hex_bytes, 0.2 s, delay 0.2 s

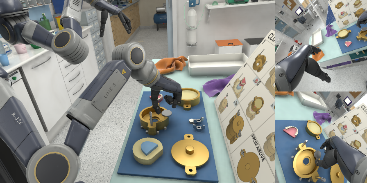R 55 367 550, -1 100 0, 91 0 42, 28, tips 15 17 124, 15 76 125, 6 44 74, -10 40 66, -22 39 60. L -115 171 866, 0 100 0, -100 0 -7, 96, tips 15 12 123, 21 -106 124, 4 -106 125, -13 -107 122, -28 -104 102. Base. Camera 433, -5 47 88, 99 11 0

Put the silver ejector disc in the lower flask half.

80080583C800800800B47800800800800800800800800800800800800800800800800800800800800800000800800800800800800800800800800800800800800800800800800
